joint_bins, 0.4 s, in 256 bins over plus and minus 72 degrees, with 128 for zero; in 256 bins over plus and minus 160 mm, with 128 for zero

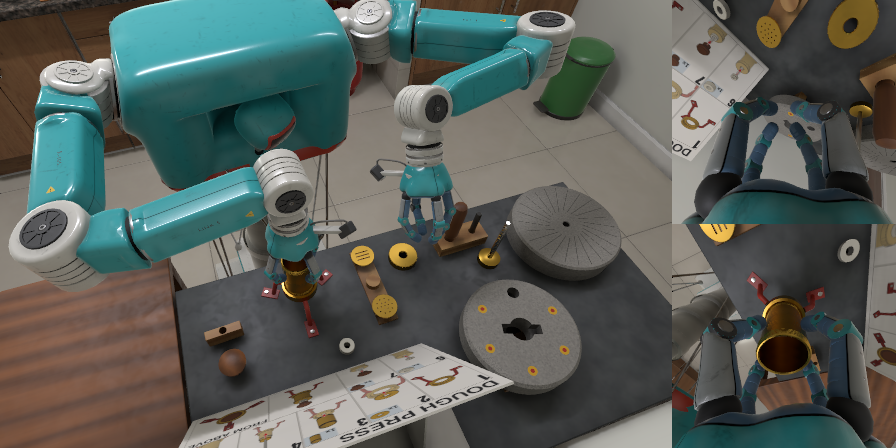R joints 87 28 -65 100 90 -97 157, 398 -22 135, 0 1 -100, 38 -93 -1, 52, tips 0 -34 123, 33 0 123, 0 32 123, -32 0 123. L joints 79 70 -64 134 -114 79 -101, 444 207 166, 53 -10 -84, -84 8 -54, 24, tips 0 19 123, 18 0 123, 0 -19 123, -19 0 123. Torso joints 402. Base. Camera 772 -101 769, -55 23 -81, 38 92 0

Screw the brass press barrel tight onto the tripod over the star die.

128 128 129 128 128 127 37 115 128 128 129 129 128 128 128 131 128 126 128 128 128 128 128 128 128 128 128 50 128 128 128 128 128 128 128 128 128 128 128 128 128 128 128 128
